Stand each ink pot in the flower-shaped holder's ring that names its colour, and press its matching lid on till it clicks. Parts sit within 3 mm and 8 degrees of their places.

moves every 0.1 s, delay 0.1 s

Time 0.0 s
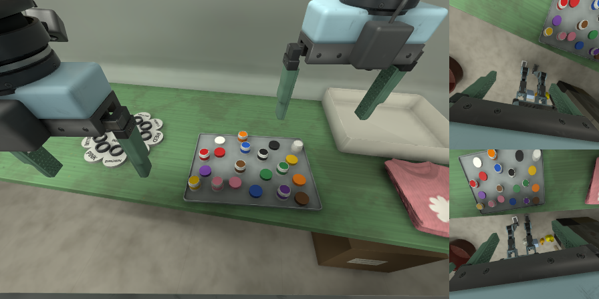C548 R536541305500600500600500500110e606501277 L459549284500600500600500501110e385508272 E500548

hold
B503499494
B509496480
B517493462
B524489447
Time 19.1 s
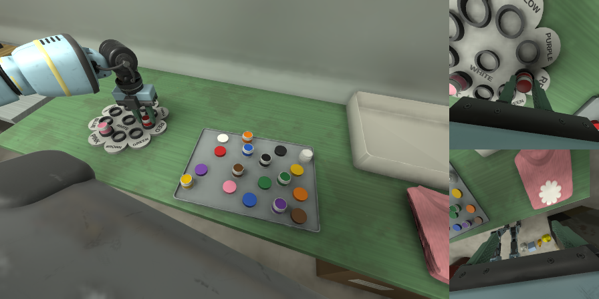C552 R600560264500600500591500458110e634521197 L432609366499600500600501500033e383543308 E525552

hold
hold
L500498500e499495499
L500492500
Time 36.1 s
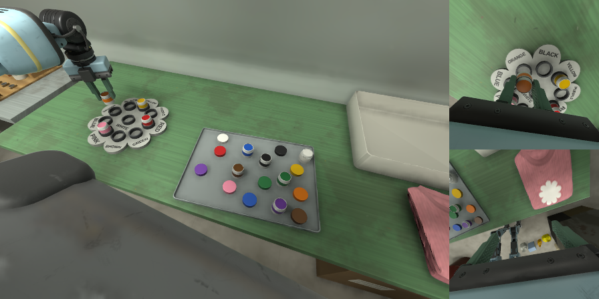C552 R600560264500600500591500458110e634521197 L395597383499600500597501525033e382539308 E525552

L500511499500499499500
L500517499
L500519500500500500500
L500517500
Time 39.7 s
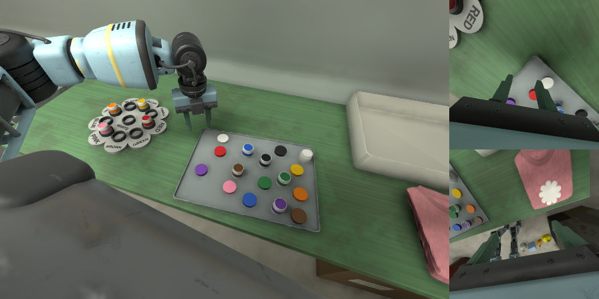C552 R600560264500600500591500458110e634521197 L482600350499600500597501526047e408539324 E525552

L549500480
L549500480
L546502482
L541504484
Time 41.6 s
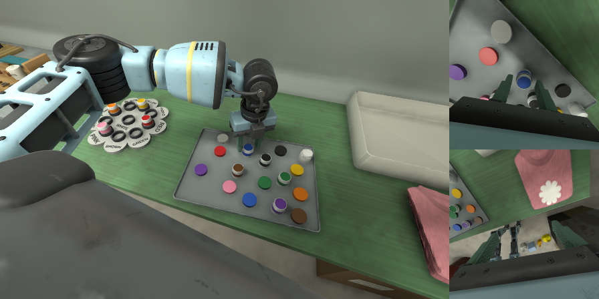C552 R600560264500600500591500458110e634521197 L517608336499600500597501526047e442542330 E525552

L500505500
L500503500
hold
L500500500500500500482
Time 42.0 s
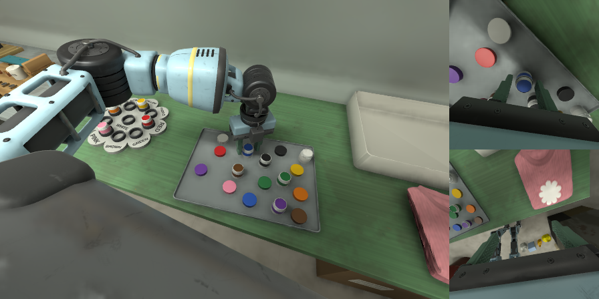C552 R600560264500600500591500458110e634521197 L517611336499600500597501526047e442543330 E525552

hold
hold
L500500500
hold
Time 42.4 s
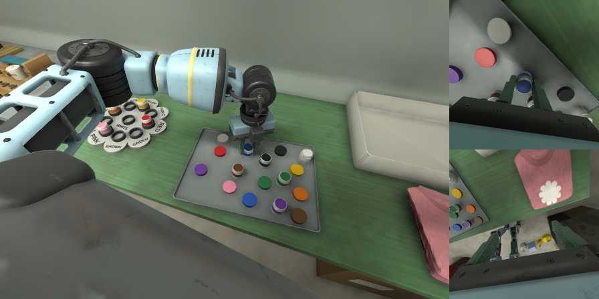C552 R600560264500600500591500458110e634521197 L517611336499600500597501526033e442543330 E525552

L500500500500500500495
L500497500
L500492500
L500483500
L499475500
L490473503
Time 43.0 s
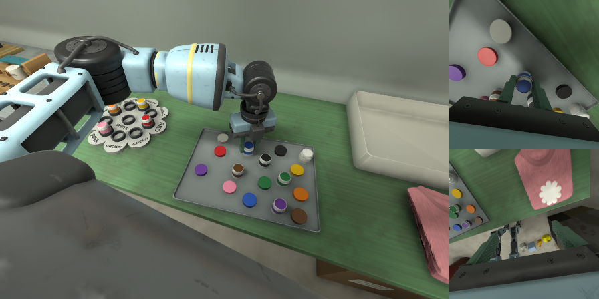C552 R600560264500600500591500458110e634521197 L517607336499600500597501526033e442542330 E525552

L474478507
L460487511
L451494514500500500500
L448498514e454497493
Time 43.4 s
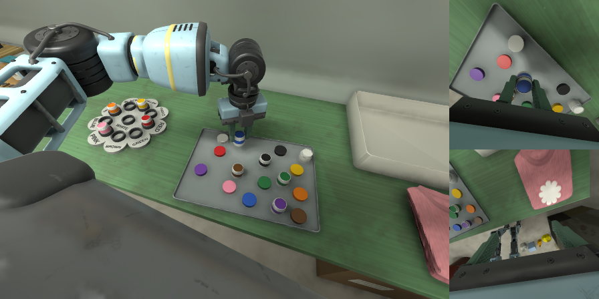C552 R600560264500600500591500458110e634521197 L507598339500600500597500526033e431538329 E525552

L448499514e453497490
L448498514e454498487
L448499515
L449498515
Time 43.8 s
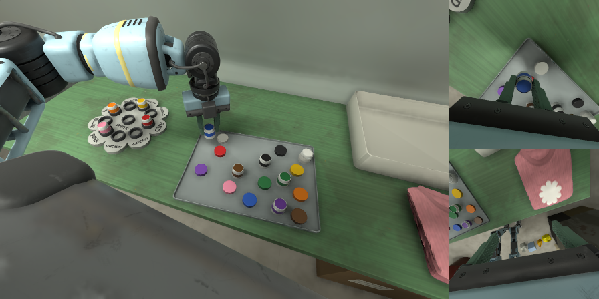C552 R600560264500600500591500458110e634521197 L485597345500600500597500526033e411537325 E525552

L448499515
L448498514
L448498514
L448499515
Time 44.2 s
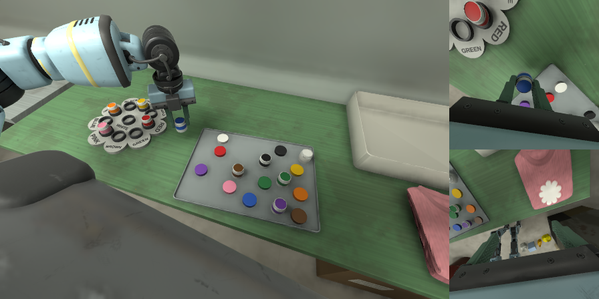C552 R600560264500600500591500458110e634521197 L463597351500600499597500526033e394538317 E525552

L448499515e471499478
L448498515e474498478
L449498514
L448498514
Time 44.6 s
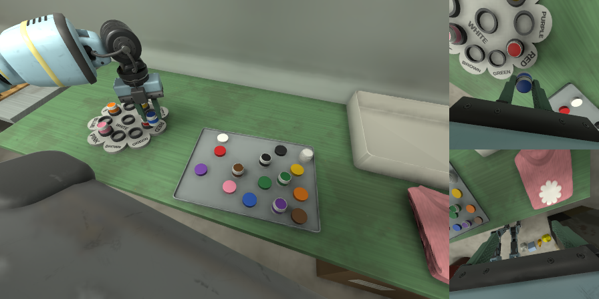C552 R600560264500600500591500458110e634521197 L440596357500600499597500525033e382538307 E525552

L448499514
L448498515
L449499515
L450499514
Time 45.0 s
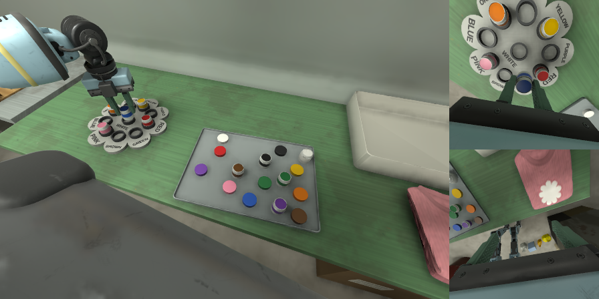C552 R600560264500600500591500458110e634521197 L418595362500600499597500526033e374539300 E525552

L454500513
L461502511
L469505509
L480505506
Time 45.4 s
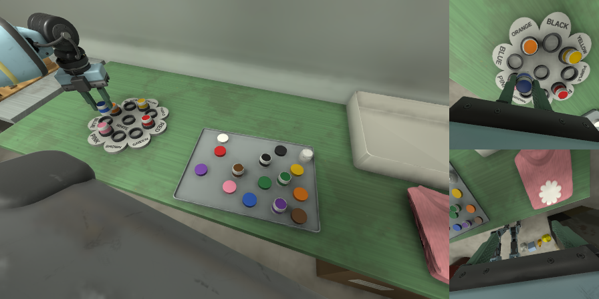C552 R600560264500600500591500458110e634521197 L398596368500600499597501526033e372540296 E525552

L488504504
L495502502501500500500
hold
hold
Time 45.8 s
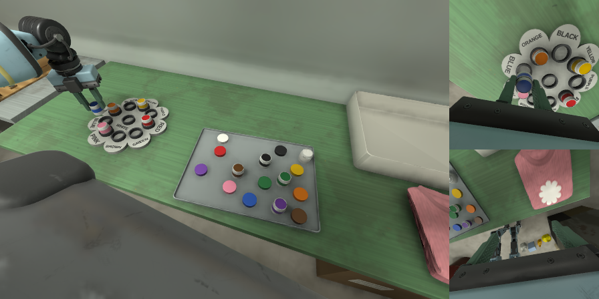C552 R600560264500600500591500458110e634521197 L392597369499600499597501526033e371541296 E525552

L500499500
hold
hold
L500500500
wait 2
L500505500
L500511500
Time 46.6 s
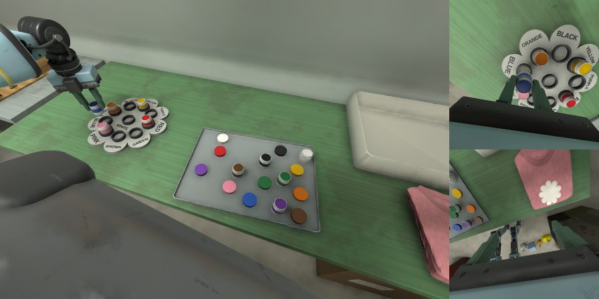C552 R600560264500600500591500458110e634521197 L392597370499600500597501526033e371541296 E525552

L500517500
L500519500
L501517500
L501513500
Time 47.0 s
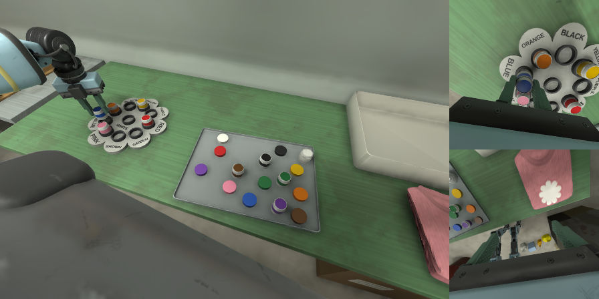C552 R600560264500600500591500458110e634521197 L392604370499600500597501526033e371542296 E525552

L500510500
L500509500
L500505500
hold
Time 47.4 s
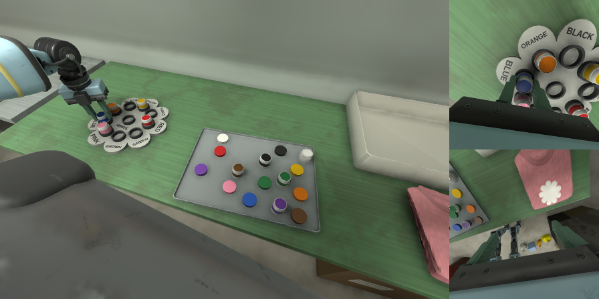C552 R600560264500600500591500458110e634521197 L392609369499600500597501525033e372542296 E525552

hold
L500502500500500500514
hold
hold
hold
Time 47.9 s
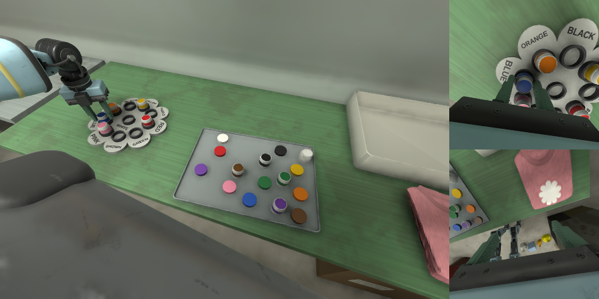C552 R600560264500600500591500458110e634521197 L392609369499600500597501525047e372543297 E525552

L500496500
L500491500
L502484499
L504477498
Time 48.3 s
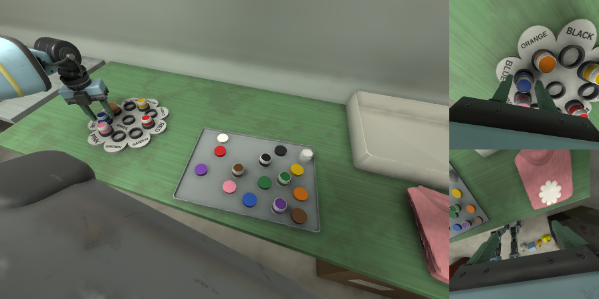C552 R600560264500600500591500458110e634521197 L392608370499600500597501525047e372542296 E525552

L514478493
L529487487
L541495481e499497500
L545499479e501496503
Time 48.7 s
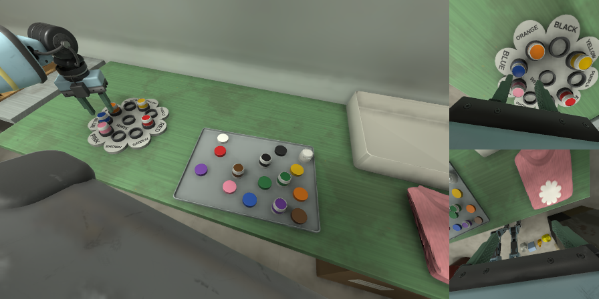C552 R600560264500600500591500458110e634521197 L399600367499600500597501525047e371541295 E525552

L547500478
L548501478
L549500478
L548500478
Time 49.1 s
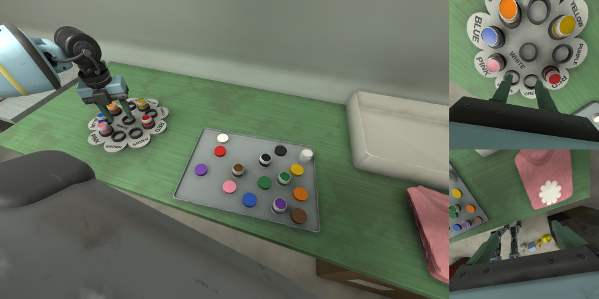C552 R600560264500600500591500458110e634521197 L418600358499600500597501526047e372540297 E525552

L548500478
L547501479e515497517
L548500479e521496521
L547500479e522496521
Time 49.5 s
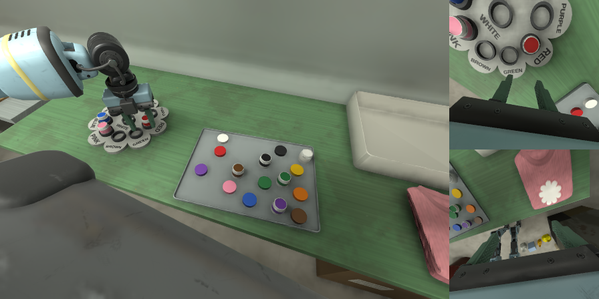C552 R600560264500600500591500458110e634521197 L439600349499600500597501526047e378540303 E525552

L547501478
L548500478
L548500478
L547500478
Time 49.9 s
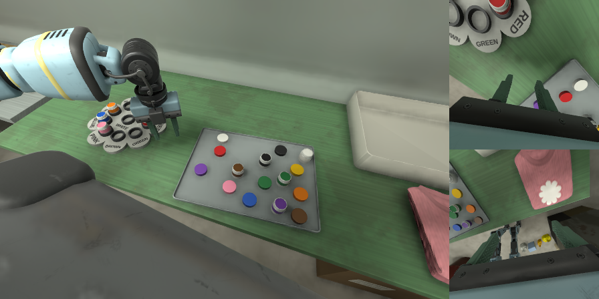C552 R599559264500600500591500458110e634520197 L457599340499600500597501526047e388538313 E525552

L547500478
L548500478e541497520
L548500479e543496518
L548500479e546497516
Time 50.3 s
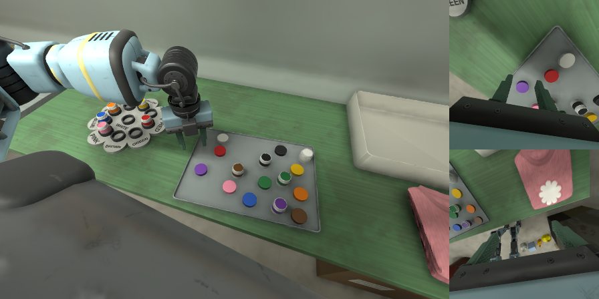C552 R600560264500600500591500458110e634520197 L480600330499600500597501526047e404538322 E525552

L545502479e546501513
L542502480e542501510
L535505484e538502506
L527507488
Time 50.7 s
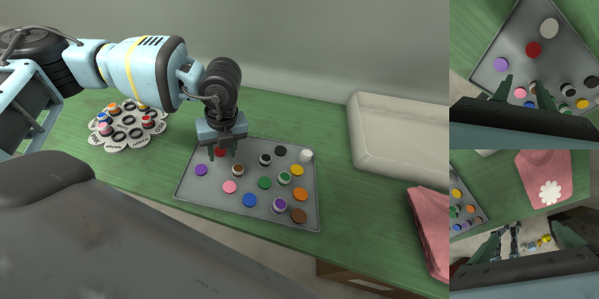C552 R600560264500600500591500458110e634521197 L500600322499600500597501526047e424538328 E525552

L519507492
L510507495
L505503498
hold
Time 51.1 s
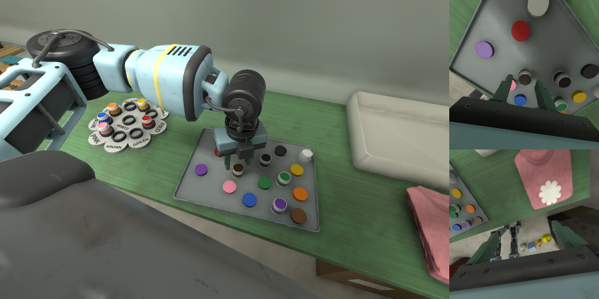C552 R600560264500600500591500458110e634521197 L509604318499600500597500526047e433540330 E525552

hold
hold
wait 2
L500504500
L500508500
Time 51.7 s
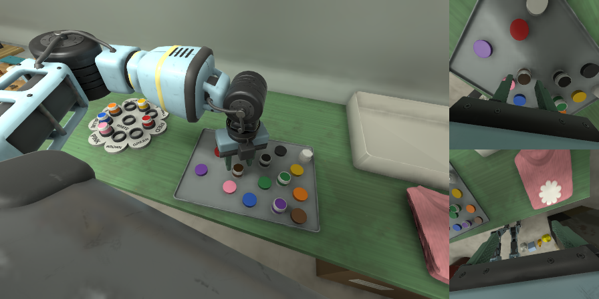C552 R600560264500600500591500458110e634521197 L509604318500600500597500526047e434540330 E525552

L500512500
L500514500
L500512500
L500508500
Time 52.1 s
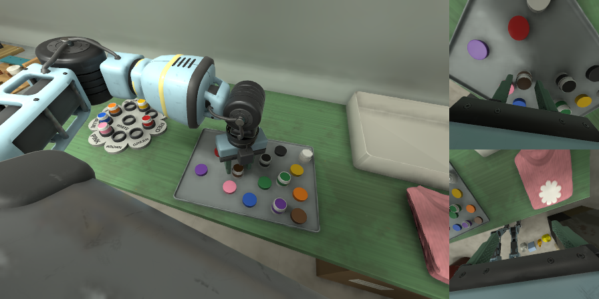C552 R600560264500600500591500458110e634521197 L509609318500600500597500526047e434542330 E525552

L501504500
L500503500
hold
hold
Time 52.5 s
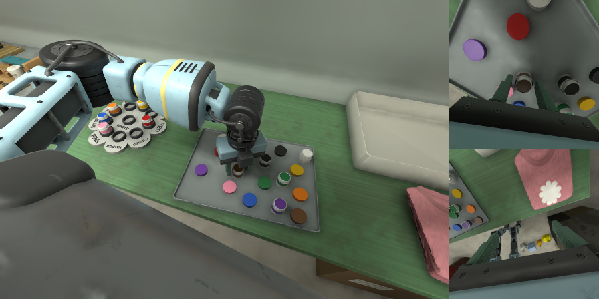C552 R600560264500600500591500458110e634521197 L509611318500600500597500526047e434544330 E525552

L500500500499500500482
hold
L500500500500500500500
hold
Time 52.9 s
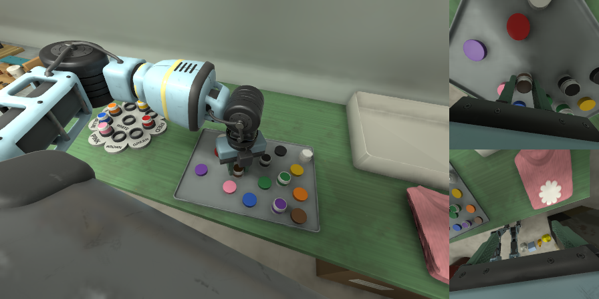C552 R600560264500600500591500458110e634521197 L509611318500600499597501525033e434544330 E525552

L500499500
L500494500500500500495
L499488500
L491483503
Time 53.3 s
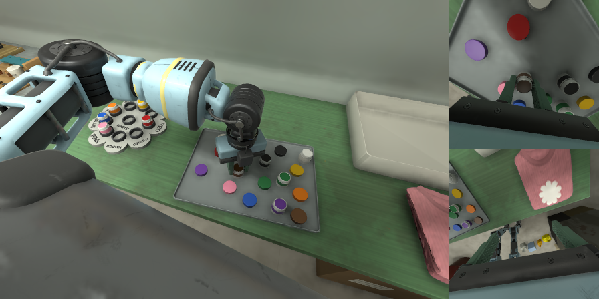C552 R600560264500600500591500458110e634521197 L509609318500600500597500525033e434544330 E525552

L482481507
L469486512
L457492515e456493493
L450495517e449494488
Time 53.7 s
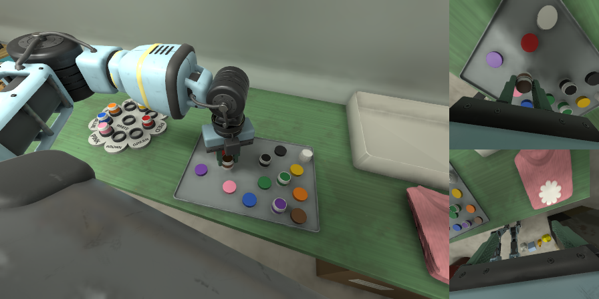C552 R600560264500600500591500458110e634521197 L499603321500600500597500526033e425540329 E525552

L448495518
L447494519
L447497518500500501500
L448494519
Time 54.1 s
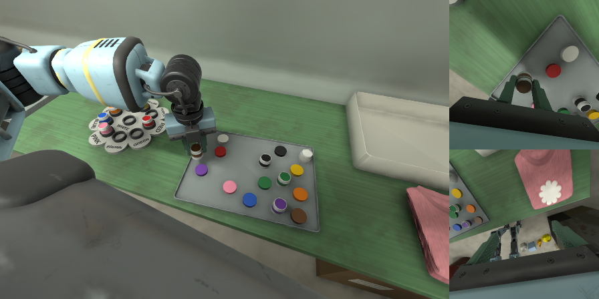C552 R600561264500600500591500458110e634521197 L477601329500600499597500526033e403539322 E525552

L448495519
L447495519
L447495519
L448495519
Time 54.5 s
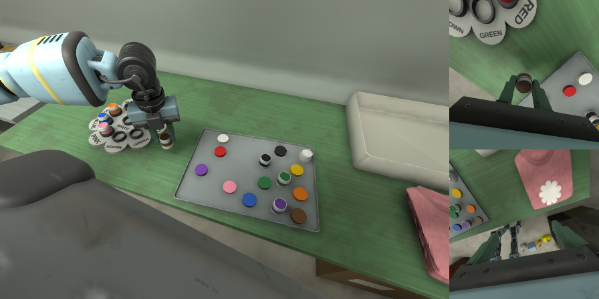C552 R600561264500600500591500458110e634521197 L454599337500600500597500525033e385540310 E525552

L447495518
L447495518
L448495518
L452496517
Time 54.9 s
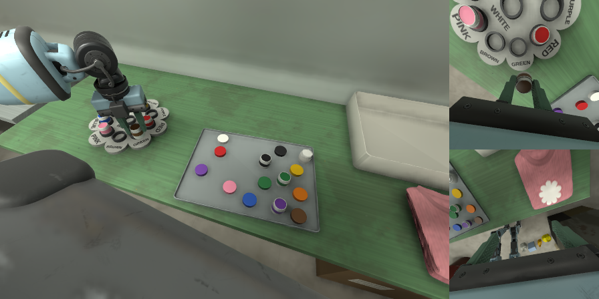C552 R600561264500600500591500458110e634521197 L431597344500600500597500525033e373541298 E525552

L457498515
L465502513
L473505510
L483505506
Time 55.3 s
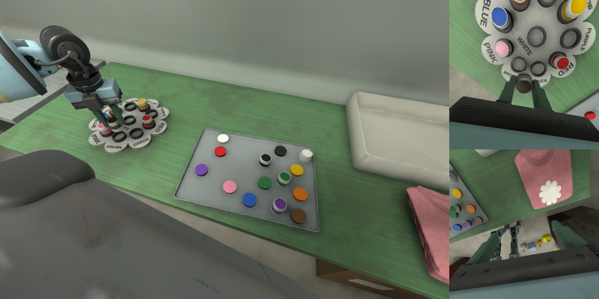C552 R600561264500600500591500458110e634521197 L414597350500600499597501525033e368541290 E525552

L491503503
hold
hold
hold
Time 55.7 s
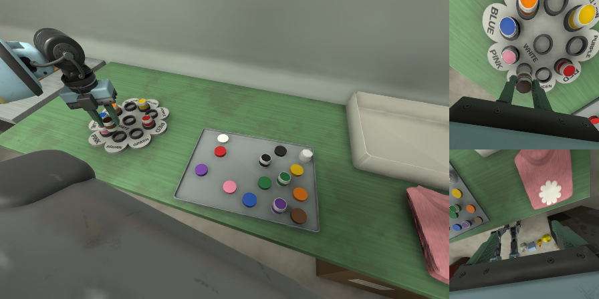C552 R600561264500600500591500458110e634521197 L410598351499600500597501525033e367541289 E525552

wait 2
L500505501
L500511501
L500516501
L501519501
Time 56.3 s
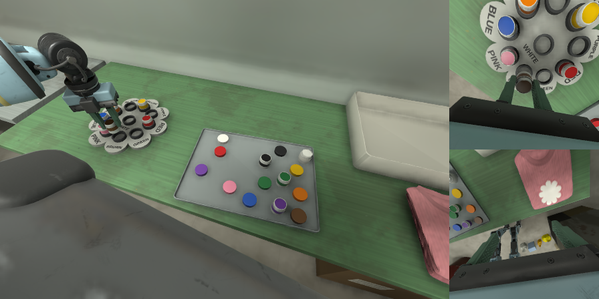C552 R600561264500600500591500458110e634521197 L411601352499600499597501525033e367541289 E525552

L501517500
L500513500
L500510500
L500508500
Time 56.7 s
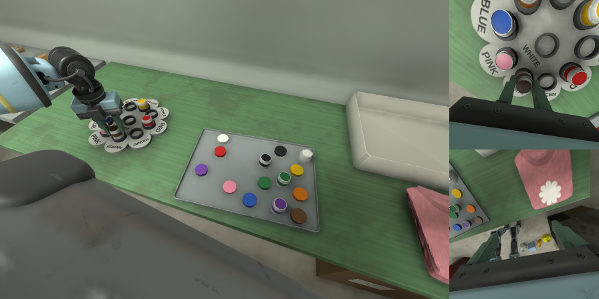C552 R600561264500600500591500458110e634521197 L411607352499600500597501525033e367542290 E525552

L500505500
hold
hold
L500501500500500500514
hold
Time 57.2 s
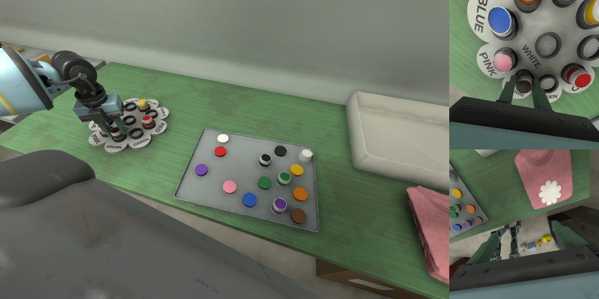C552 R600561265500600500591500458110e634521197 L411610352499600500597501525033e367542290 E525552

hold
hold
L500497500
L500491500
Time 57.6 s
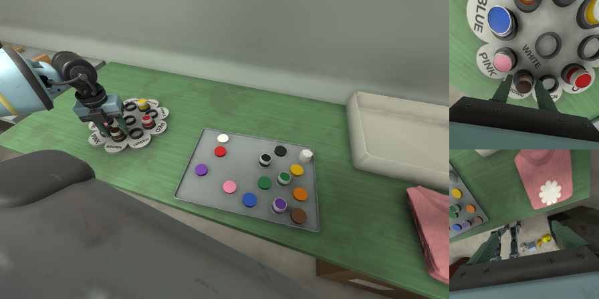C552 R600561264500600500591500458110e634521197 L411610352499600499597501525047e367542290 E525552

L502484500
L505477499
L517478496
L534487493
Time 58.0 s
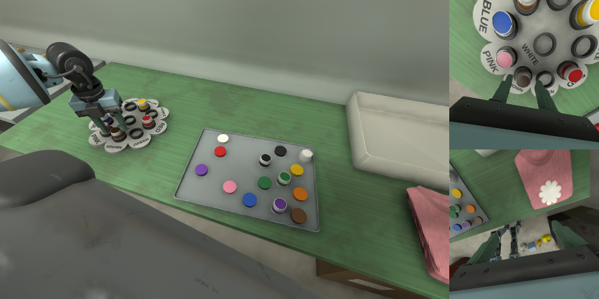C552 R600561264500600500591500458110e634521197 L411605352499600500597501526047e367542290 E525552

L546495490
L551499489
L552501488
L553501488e523497527
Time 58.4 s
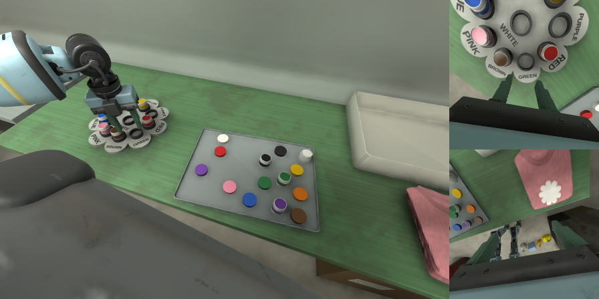C552 R600561264500600500591500458110e634521197 L429600348499600500597501525047e372542297 E525552

L554500488e528497529
L553499489
L552501488
L554500488
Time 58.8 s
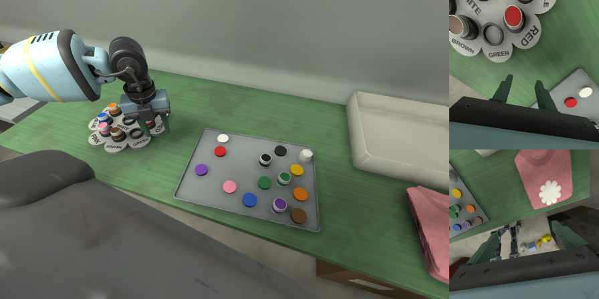C552 R600560264500600500591500458110e634521197 L452600343499600500597501526047e384542309 E525552

L554500488
L554500488e542499524
L552500489
L553500489
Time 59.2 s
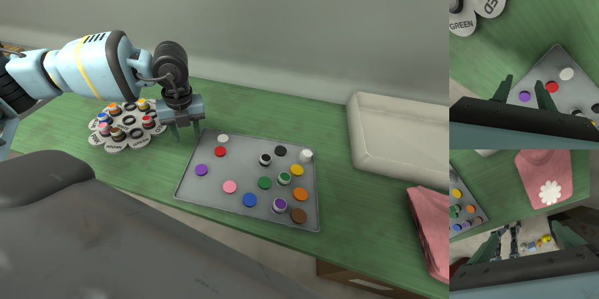C552 R600560264500600500591500458110e634521197 L475600338499600500597501526047e401542321 E525552

L553501488
L553500488
L552500488
L553500488e551498506
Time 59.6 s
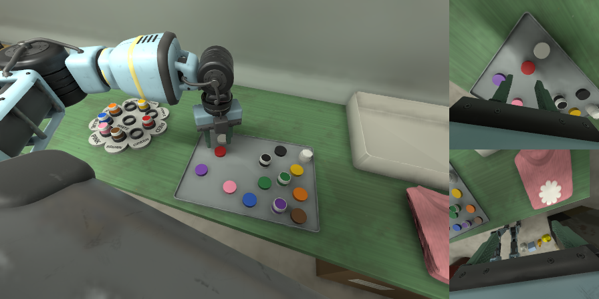C552 R600561264500600500591500458110e634521197 L498600334499600500597501526047e422543328 E525552

L551501489
L546502490
L538505491
L530507493
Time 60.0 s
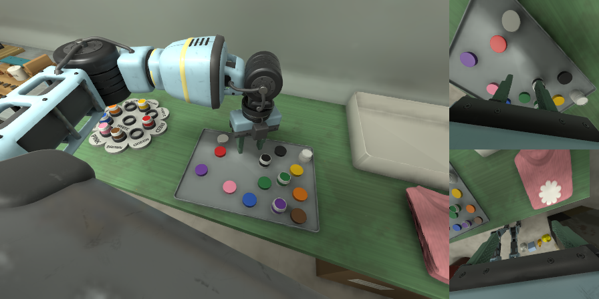C552 R600561265500600500591500458110e634521197 L519601329499600500597501526047e443543330 E525552

L521508495
L512506498
L506503500
hold
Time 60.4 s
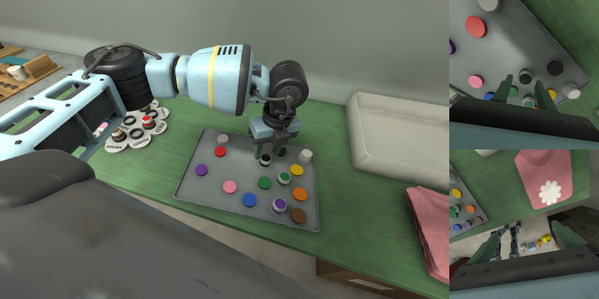C552 R600561265500600500591500458110e634521197 L529604327499600500597501526047e453545328 E525552

hold
hold
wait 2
L500504500
L500509500
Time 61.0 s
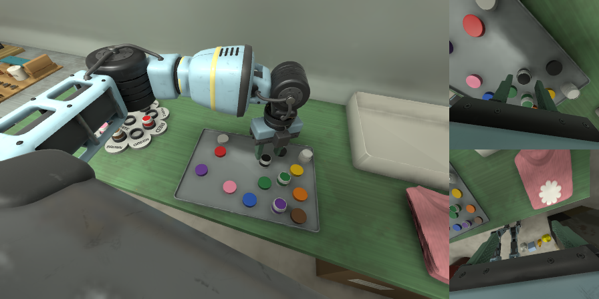C552 R600561265500600500591500458110e634521197 L530604327499600500597501525047e453545328 E525552

L500513500
L500514500
L500512500
L500508500
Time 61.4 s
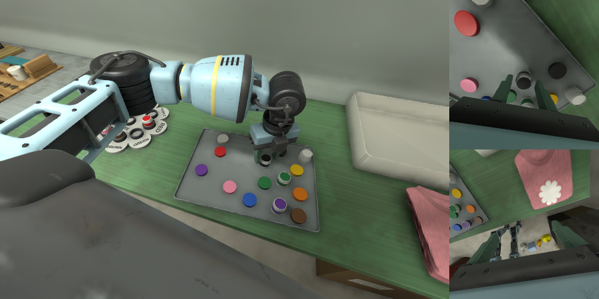C552 R600561265500600500591500458110e634521197 L530609327499600500597501525047e453548328 E525552

L500505500
hold
hold
L500500499500500500482
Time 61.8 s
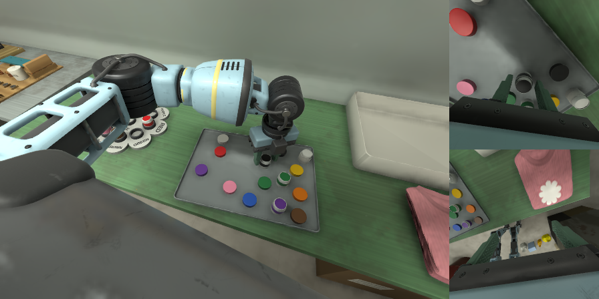C552 R600561265500600500591500458110e634521197 L530611327499600500597501525047e454549328 E525552

hold
hold
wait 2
L500495500500500500495
L500488500
